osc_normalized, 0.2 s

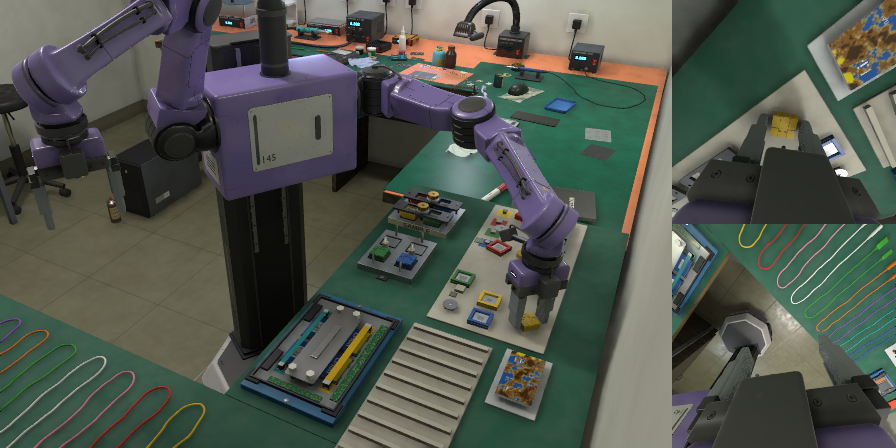R 365 -459 1090, 0 0 -100, 0 -100 0, 94. L 672 221 825, 0 0 -100, -23 -97 0, 45. Base. Camera 1260 -489 1563, -75 40 -53, 47 88 -1

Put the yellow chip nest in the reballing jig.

[0.000, 0.000, 0.000, 0.000, 0.000, 0.000, -1.00, 0.001, 0.000, -0.009, 0.000, 0.000, 0.000, 0.04, 0.000, 0.000, 0.000]
